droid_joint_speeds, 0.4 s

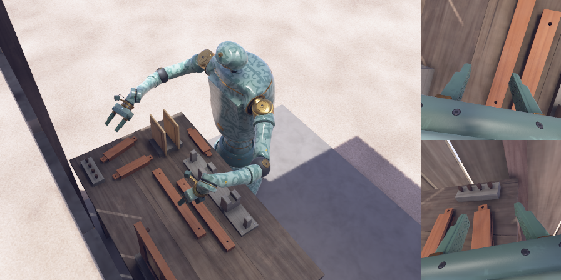R joints 59 41 -43 94 51 -52 44, 708 -228 956, 85 29 -43, 27 -96 -10, 72. L joints 83 53 -49 67 123 -108 136, 629 393 992, 28 -37 -88, -96 -8 -27, 61. Torso joints 257. Base. Camera 1079 1136 2388, -40 -53 -75, -83 56 4

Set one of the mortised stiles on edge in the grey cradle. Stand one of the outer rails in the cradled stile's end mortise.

[0.26, -0.23, -0.23, -0.13, 0.45, -0.93, 0.31, 0.40, -0.13, -0.36, -0.14, -0.56, 0.36, -0.24, -0.12, 0.45, 0.000, 0.000, 0.000, 0.000]
